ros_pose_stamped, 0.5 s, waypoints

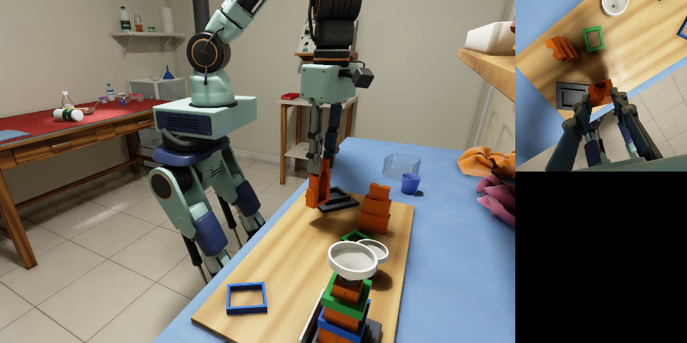R 423 -211 153, -1 -1 -100, -39 -92 2, 35. Camera 547 -771 369, -40 83 -39, 90 43 -2
pose: {position: {x: 0.4227, y: -0.2109, z: 0.1531}, orientation: {x: 0.980, y: -0.200, z: -0.006, w: 0.007}}
gripper: {position: 0.0354}

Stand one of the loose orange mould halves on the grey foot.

pose: {position: {x: 0.4304, y: -0.1195, z: 0.1500}, orientation: {x: 0.931, y: -0.364, z: -0.009, w: 0.000}}
gripper: {position: 0.0000}
